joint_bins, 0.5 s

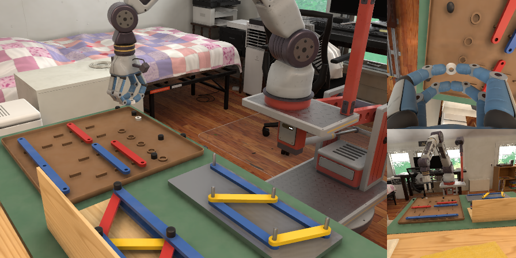R joints 19 32 101 0 48 -34, 847 -183 88, 1 0 -100, 97 25 0, 16, tips 18 -16 131, 18 16 131, -18 5 131, -18 -8 130. Torso joints 291. Base. Camera 1381 802 508, -57 -71 -42, -78 62 1

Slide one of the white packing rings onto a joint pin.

86 113 149 128 123 172 0 128 128 128 128 128 128 128 128 128 128 128 128 128 128 128 128
